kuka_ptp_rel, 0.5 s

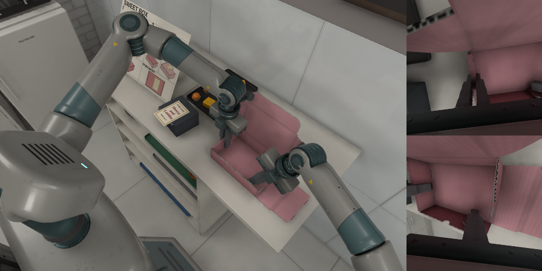R joints 82 42 -80 113 -77 76 -108, 515 -90 22, -15 42 -89, -8 -91 -41, 0. L joints 109 24 -111 106 -77 74 -104, 564 78 30, 0 0 -100, -1 -100 0, 9. Torso joints 563. Camera 128 -266 819, 41 43 -80, 72 -69 0

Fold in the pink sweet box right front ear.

R: PTP_REL {A1 3.19, A2 3.97, A3 3.25, A4 -3.01, A5 5.09, A6 4.81, A7 -5.47}
R: GRIP(0.4)
L: GRIP(0.0)
